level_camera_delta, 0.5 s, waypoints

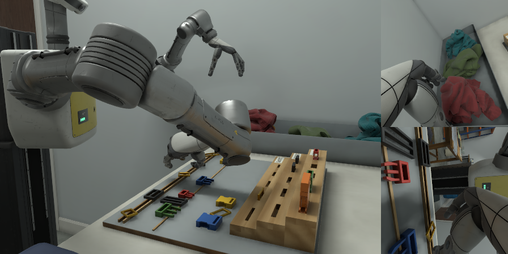R -20 276 847, -3 71 70, -100 -4 0, 39, tips 12 13 134, 16 89 136, 7 47 80, -11 43 71. L 142 35 1307, 0 100 0, -100 0 3, 104, tips 9 10 133, 25 -112 135, 6 -113 135, -11 -113 131. Base. Camera 329, 0 19 98, 100 0 0

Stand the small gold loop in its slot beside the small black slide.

R501525501501500501497t500502500i500495500m500500500r500500500 L500500501 B500500500
